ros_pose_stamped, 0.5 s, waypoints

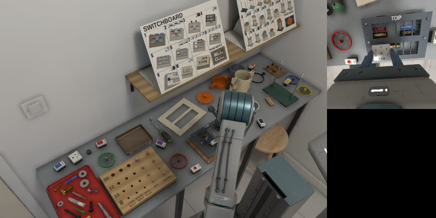R -256 -422 102, 3 -21 -98, -99 -16 1, 50. Base. Camera 322 181 1182, -31 -60 -74, -89 45 0
pose: {position: {x: -0.2559, y: -0.4216, z: 0.1022}, orientation: {x: 0.759, y: -0.642, z: 0.079, w: 0.072}}
gripper: {position: 0.0499}
base: {forward: 0.0000, left: 0.0000, turn_left: 0.000}

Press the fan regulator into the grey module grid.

pose: {position: {x: -0.2559, y: -0.4192, z: 0.0937}, orientation: {x: 0.759, y: -0.643, z: 0.079, w: 0.072}}
gripper: {position: 0.0399}
base: {forward: 0.0000, left: 0.0000, turn_left: 0.001}
